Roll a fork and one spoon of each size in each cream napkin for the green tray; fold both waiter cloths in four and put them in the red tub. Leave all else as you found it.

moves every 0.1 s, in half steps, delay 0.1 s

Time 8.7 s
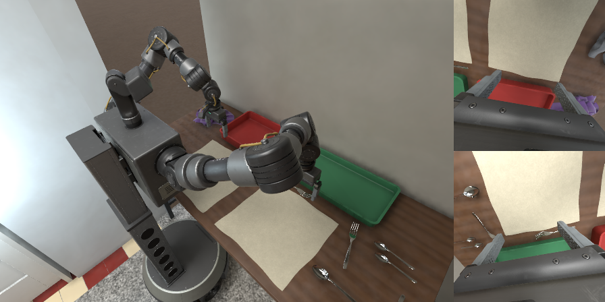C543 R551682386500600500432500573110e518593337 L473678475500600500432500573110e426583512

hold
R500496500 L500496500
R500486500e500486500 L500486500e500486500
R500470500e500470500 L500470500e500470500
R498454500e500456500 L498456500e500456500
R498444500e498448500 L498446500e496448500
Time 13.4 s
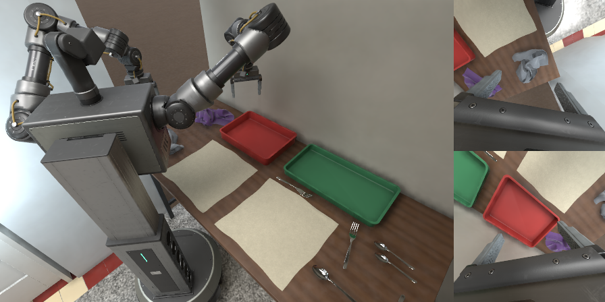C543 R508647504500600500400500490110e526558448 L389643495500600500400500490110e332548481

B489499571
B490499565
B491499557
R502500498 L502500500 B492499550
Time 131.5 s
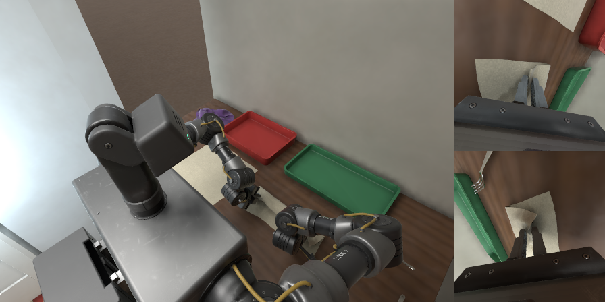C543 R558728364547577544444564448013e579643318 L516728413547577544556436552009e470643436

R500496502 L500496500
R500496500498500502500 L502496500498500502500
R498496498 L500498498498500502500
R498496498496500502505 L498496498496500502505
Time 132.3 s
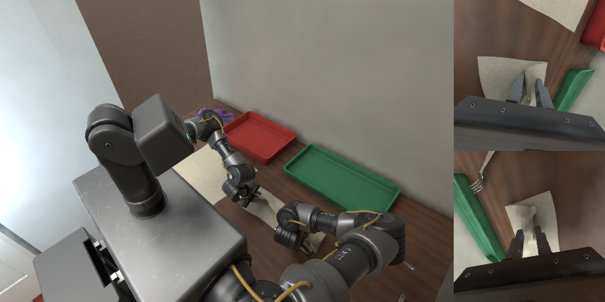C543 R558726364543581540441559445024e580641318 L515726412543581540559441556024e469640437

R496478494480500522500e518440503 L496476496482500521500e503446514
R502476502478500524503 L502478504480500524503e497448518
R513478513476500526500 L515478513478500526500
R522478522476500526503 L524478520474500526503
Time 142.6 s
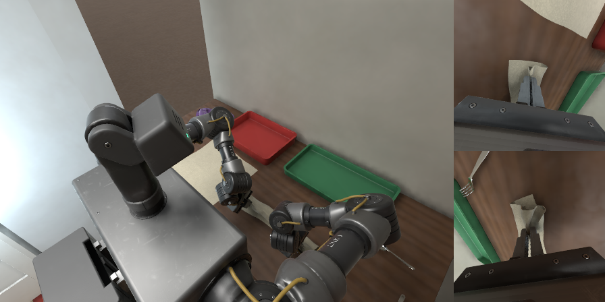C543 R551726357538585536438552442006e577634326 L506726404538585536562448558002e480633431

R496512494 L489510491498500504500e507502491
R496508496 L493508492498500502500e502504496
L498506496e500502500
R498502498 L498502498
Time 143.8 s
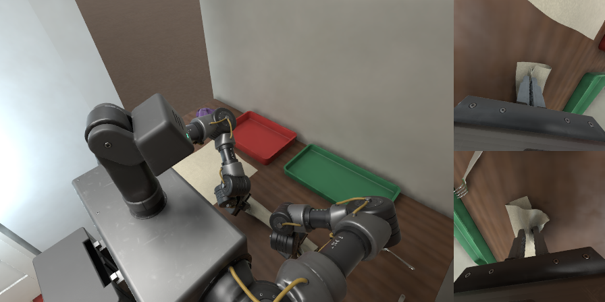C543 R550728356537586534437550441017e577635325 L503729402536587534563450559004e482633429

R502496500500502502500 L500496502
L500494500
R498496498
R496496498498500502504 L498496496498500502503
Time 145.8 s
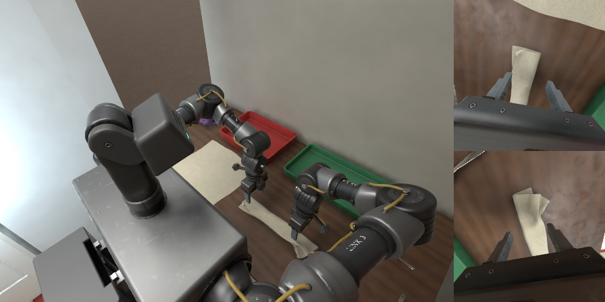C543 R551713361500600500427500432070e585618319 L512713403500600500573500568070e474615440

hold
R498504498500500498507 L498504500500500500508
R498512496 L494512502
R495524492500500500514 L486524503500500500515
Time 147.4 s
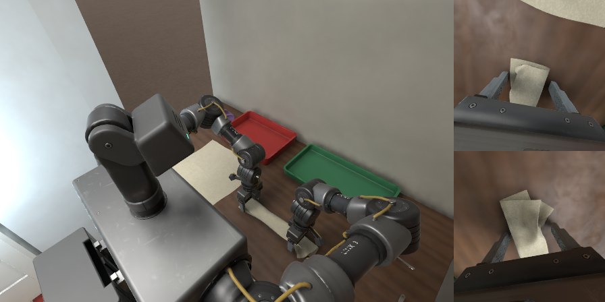C543 R550730359500600499427500432084e583629319 L507730404500600500573500568085e471626440

hold
hold
hold
hold
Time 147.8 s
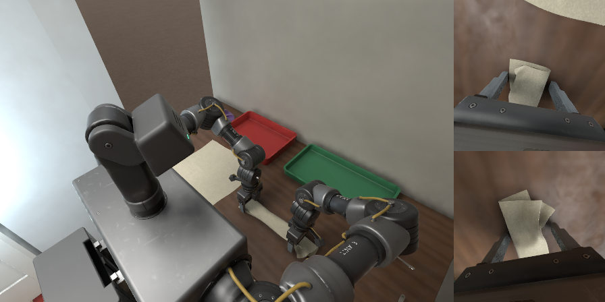C543 R550731359500600499427500432084e583630319 L507731404500600500573500568085e471627440

hold
R500500500
R500502500 L500502500
hold
R500502500 L500504498
R500502500
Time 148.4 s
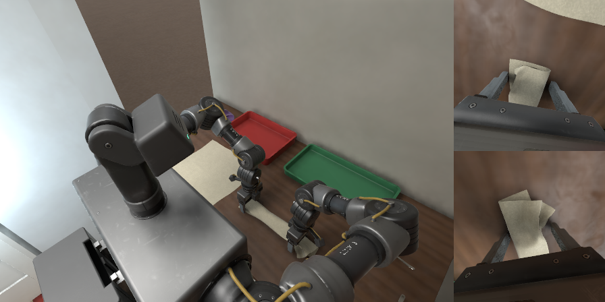C543 R550732359500600499427500432084e583630319 L507731404500600500573500568085e471628440

R500502500502500500495 L500502500500500500495
hold
L500502500500500500495
R500500500500500500496 L500502500500500500496
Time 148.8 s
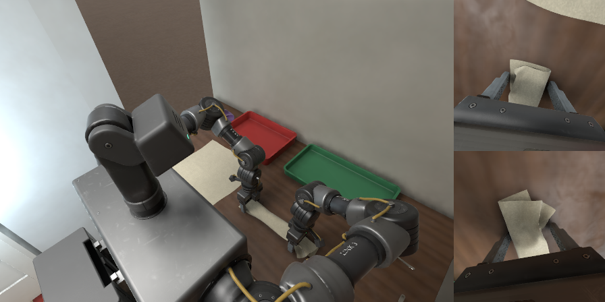C543 R550732359500600500427500432079e583631319 L507732404500600500573500568080e471628440

L500502500500500500495
R500502500500500500495 L500502500500500500495
L500502500500500500495
R500502500500500500495 L500502500500500500495
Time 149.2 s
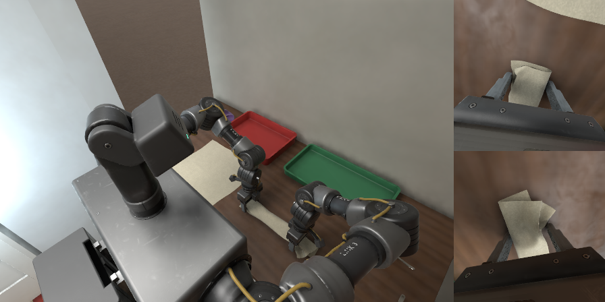C543 R550732359500600500427500432070e583631319 L507732404500600500573500568071e471628440

L500502500500500498496
R500502500500500500497 L500502500500500498497
hold
hold
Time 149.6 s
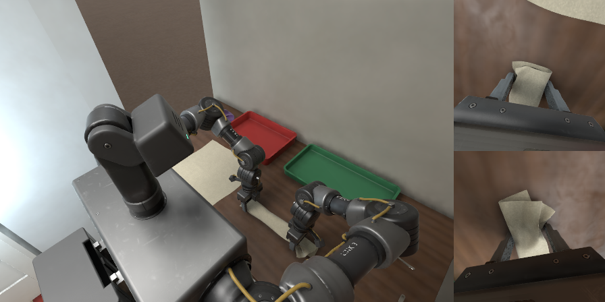C543 R550732359500600500427500432062e583631319 L507732404500600500573500568063e471628440

R500502500500500500495 L500502500500500500495
hold
R500502500500500500495 L502502502500500500495
hold
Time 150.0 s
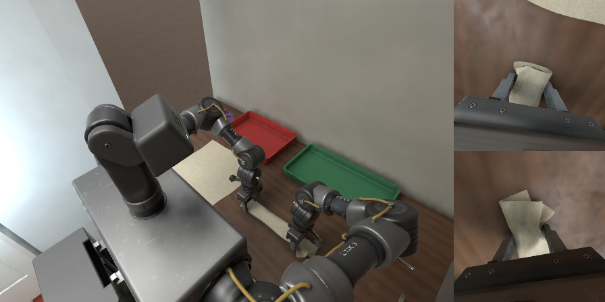C543 R550732359500600500427500432057e583631319 L507732404500600500573500568058e471628440

hold
hold
R500502502500500500495 L500504500500500500495
L500502500
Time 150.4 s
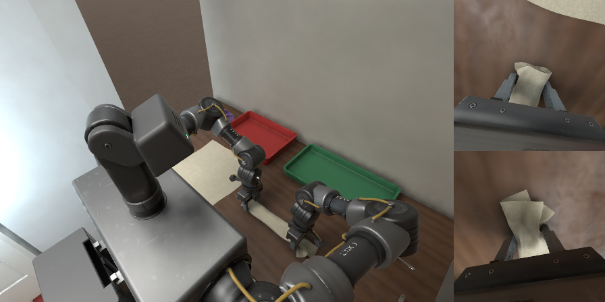C543 R550732359500600500427500432052e583631319 L507732404500600500573501569053e471628440

R500502500500500500495 L500502500500500500495
hold
R502502500 L500502500500500498497
hold
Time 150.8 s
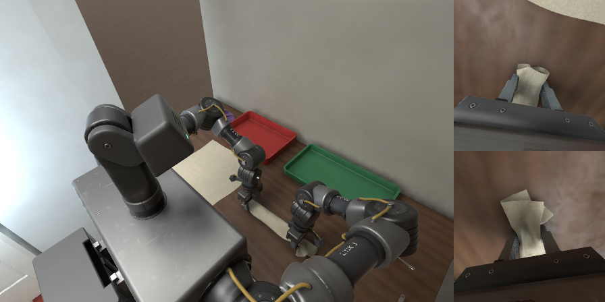C543 R550732359500600500427500432042e583631319 L507732404499600499573501569044e471628440

hold
hold
R500502500500500500495 L500502502502500500495
hold
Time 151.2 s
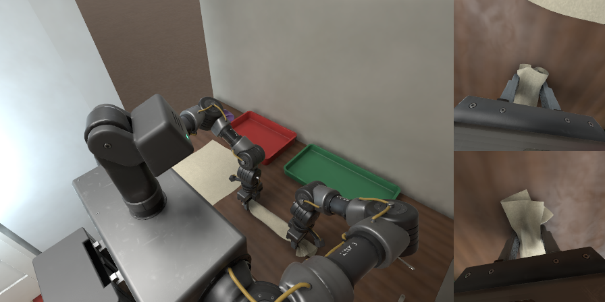C543 R550732359500600500427500432042e583631319 L507732404500600499573500569041e471628440

L500504502500500500495
R502502500500500500495
L500502502
R502502500500500500497
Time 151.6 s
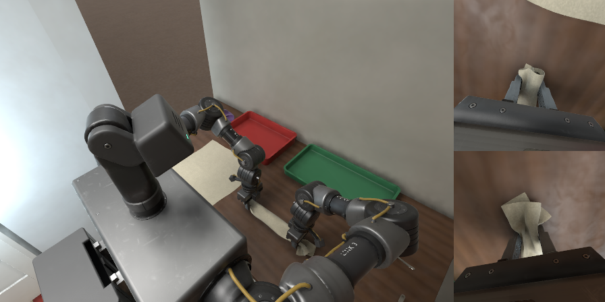C543 R550732359500600500427500432034e583631319 L507732404500600500573500569031e471628440

hold
L500502500
R502502500500500500495 L500502500500502500495
hold
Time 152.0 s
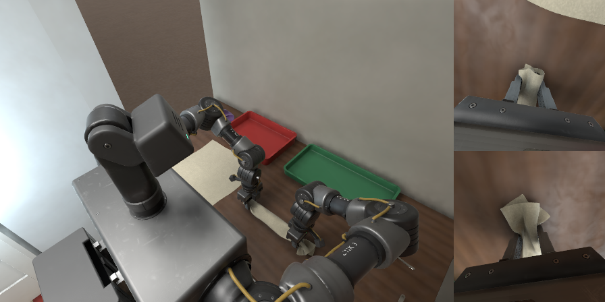C543 R550732359500600500427500432031e583631319 L507732404500600499573500569031e471628440

R500502500500500500495
L500502502502500500495
R500502500500500500497
hold
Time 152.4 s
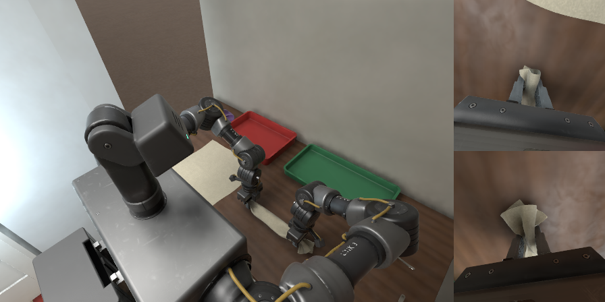C543 R550732359500600500427500432022e583631319 L507732404500600500573500568022e471628440

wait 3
L500504500
R500500502500500500503
L500502500
R500502502
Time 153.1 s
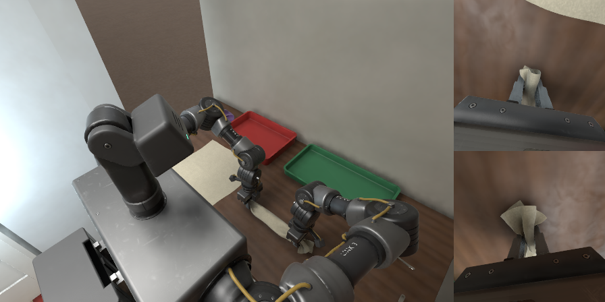C543 R550732359500600500427500432019e583631319 L507732404500600500573500568022e471628440

R500502500500500500497
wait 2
R500502500500500500496
R500502500500500500509
hold
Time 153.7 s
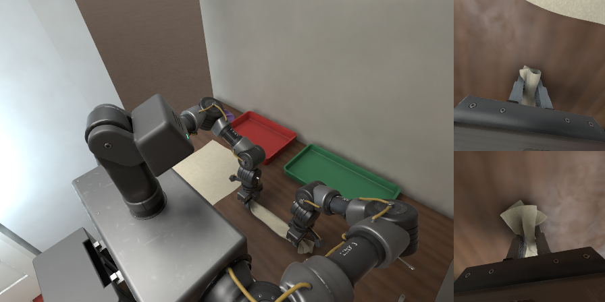C543 R550732359500600500427500432021e583631319 L507732404500600500573500568022e471628440

hold
hold
hold
hold
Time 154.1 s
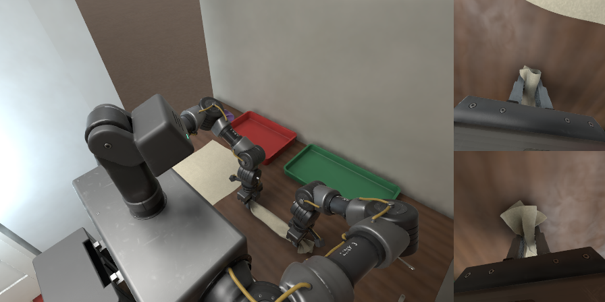C543 R550732359500600500427500432021e583631319 L507732404500600500573500568022e471628440

hold
hold
hold
hold
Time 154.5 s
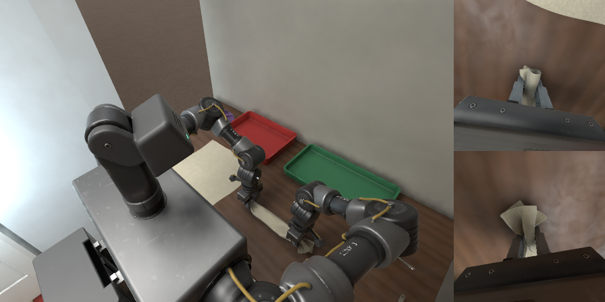C543 R550732359500600500427500432021e583631319 L507732404500600500573500568022e471628440

hold
hold
hold
hold
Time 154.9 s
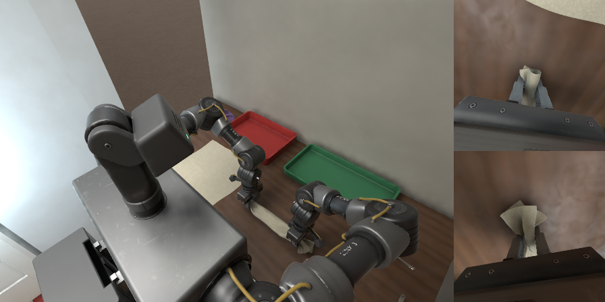C543 R550732359500600500427500432021e583631319 L507732404500600500573500568022e471628440

hold
hold
hold
hold
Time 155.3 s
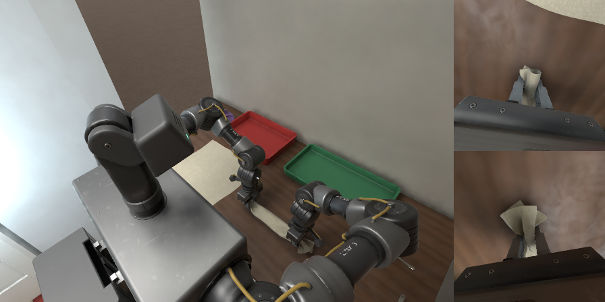C543 R550732359500600500427500432021e583631319 L507732404500600500573500568022e471628440

hold
hold
hold
hold
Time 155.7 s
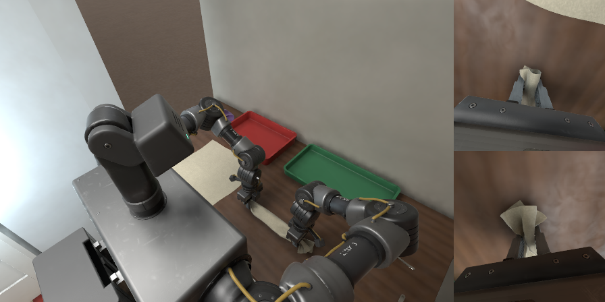C543 R550732359500600500427500432021e583631319 L507732404500600500573500568022e471628440

hold
hold
hold
hold
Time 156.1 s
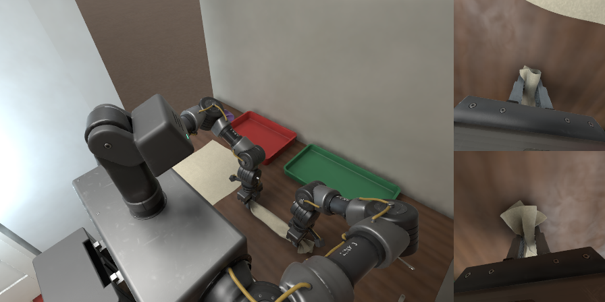C543 R550732359500600500427500432021e583631319 L507732404500600500573500568022e471628440

R500500500
hold
R500502500
hold
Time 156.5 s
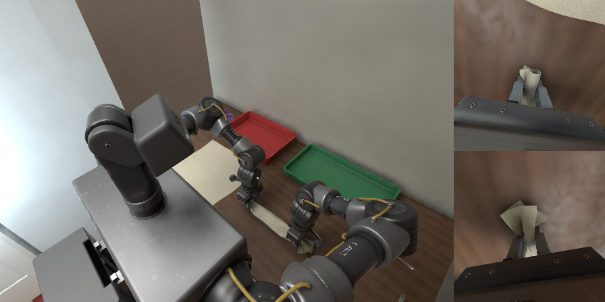C543 R550732359500600500427500432021e583631319 L507732404500600500573500568022e471628440

hold
hold
hold
R500502500500500500495 L500502500500500500495
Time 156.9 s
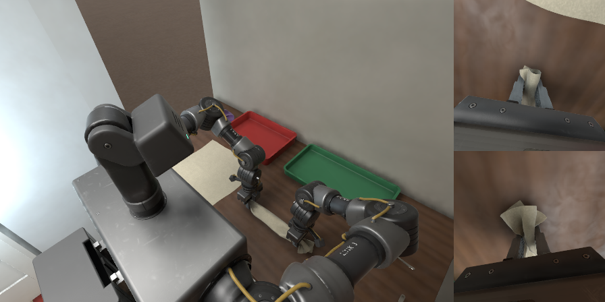C543 R550732359500600500427500432021e583631319 L507732404500600500573500568022e471628440

hold
L502502502
R502502500500500500504 L502502502500500500495
R502502500500500500504
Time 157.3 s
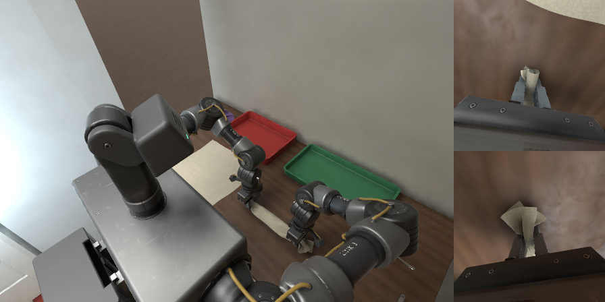C543 R550732359500600500427500432015e583631319 L507732404500600500573500568013e471628440

R502502500500500500504 L500502500500500500497
hold
R500502500
R500502500500500500504 L500504500500500500497
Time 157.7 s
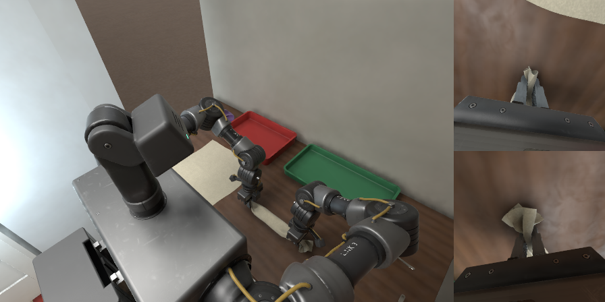C543 R550732359500600500427500432011e583631319 L507732404500600500573500568011e471628440

L500502500
R500502500500500500504 L500502500500500500497
hold
hold
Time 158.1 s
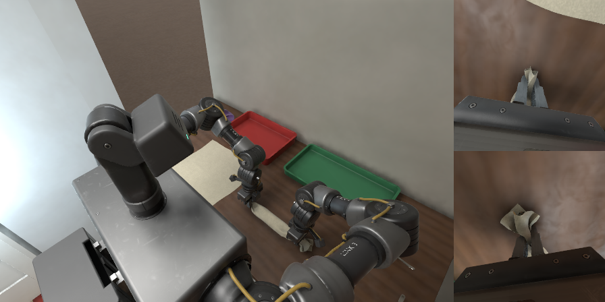C543 R550732359500600500427500432008e583631319 L507732404500600500573500568010e471628440

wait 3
R500498500 L500500502
R502494500 L502496502
R502488502 L502488502
R502482500 L502480502
R502476500 L502476502
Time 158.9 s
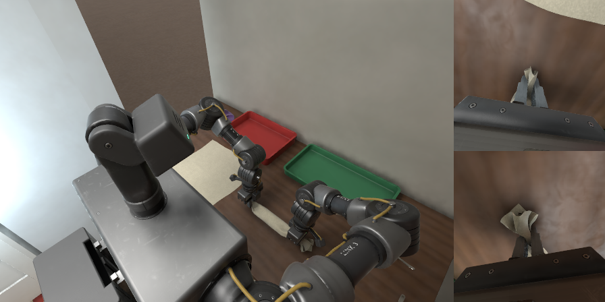C543 R551731359500600500427500432008e583630319 L507731405500600500573500568010e471627440

R502472500 L504474502
R504472500500500500504 L504472502
R506474500 L508472503
R514476501500500498500 L514474505500500498500
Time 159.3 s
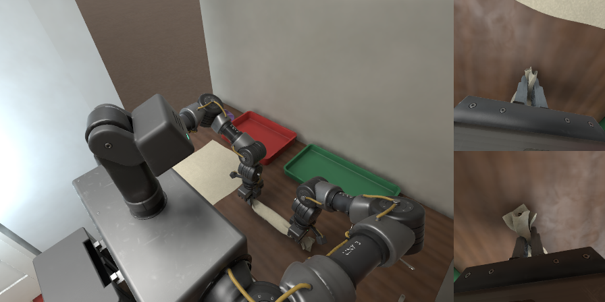C543 R551726359500600500427500432007e584627318 L508726405500600500573500568009e471624441

R524476504502500496500 L526476504502500496500
R535476505 L535478505504500496500
R543478507504500496500 L542478505506500496500
R547478507506498496500 L547478507506500496500
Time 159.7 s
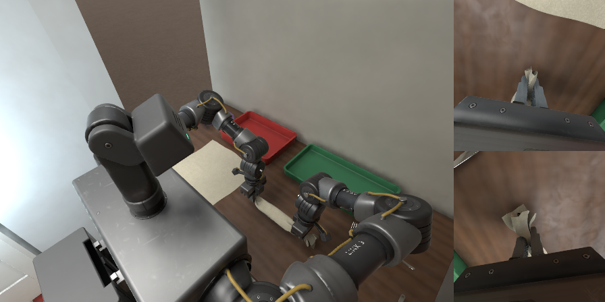C543 R555722360502600501427502432007e585623317 L512722406502600501573498568009e473621440

R549480506506500494500 L549478506506500494500
R547478507506500494500 L547478509506500494500
R547478509504500494500 L547478509506500494500
R547480509506500494500e511476485 L547480509506500494500e521480482
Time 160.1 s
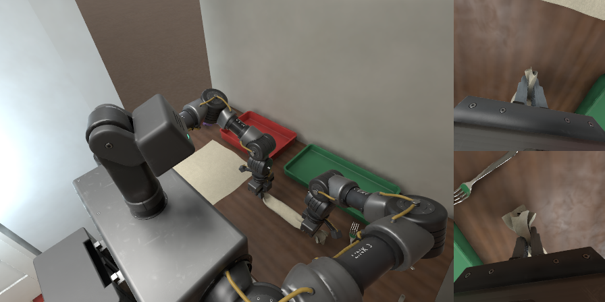C543 R564718361505600504427507432007e588620313 L521718407505600504573493568009e477618437

R549484508506500494500 L547484509506500494500e525482480
R549488510506500494500 L549488510506500494500
R551492512506500494500 L547492511506500494500
R549494512506500494500 L549494512506500494500
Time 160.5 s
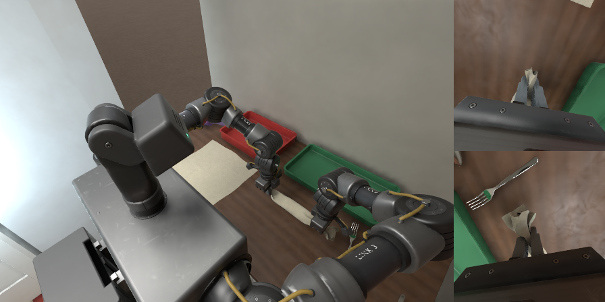C543 R573715363509599508428512432007e590616310 L530715409509599508573488568009e481615434

R549496512508500493500 L549494512506500494500
R547496513508500493500 L549496510506500494500
R545496511506500494500 L545496511506500494500
R537496507504500496500 L535496507506500494500
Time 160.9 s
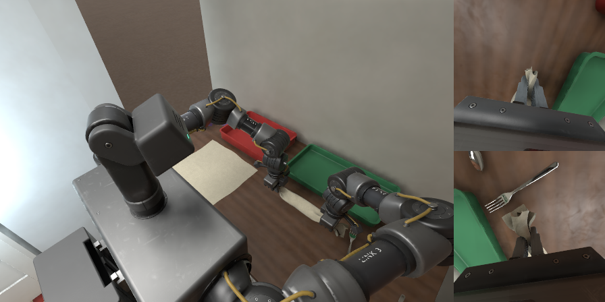C543 R582714366513598512428517433007e591616308 L539714411512599511572483567009e485615430

R525496506504500496500 L523496506
L512498503
hold
hold
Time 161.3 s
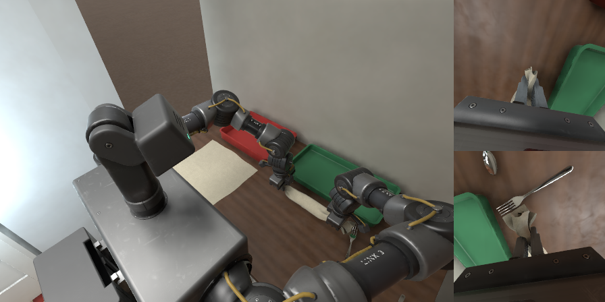C543 R587713367516598514429521433007e592615306 L544714412515598513572480567009e487616428

R500500498
hold
hold
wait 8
B504500500
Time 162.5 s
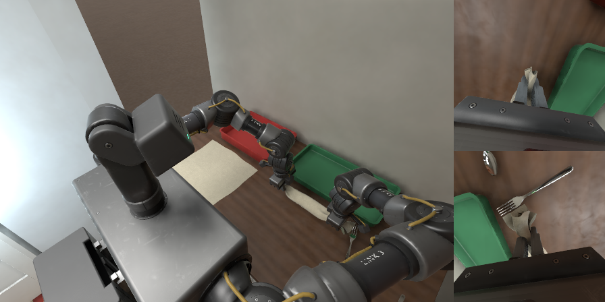C543 R587714367516598514429521433007e592616306 L544714412515598514572480567009e487616428

B514500500
L500500502 B528500500
B541500500
R507506508498500502500 B551500500
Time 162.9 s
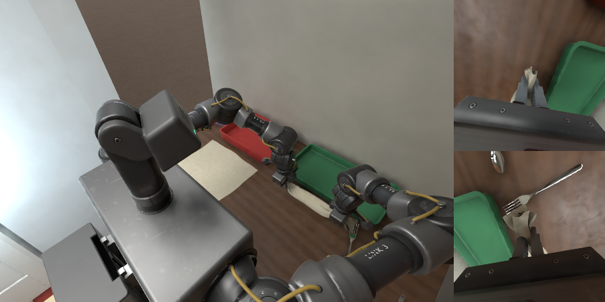C543 R592713371516598514429522433007e596616310 L549713417516598514572479567009e491616431

B558500501
B561500501
B561500500
B556500500
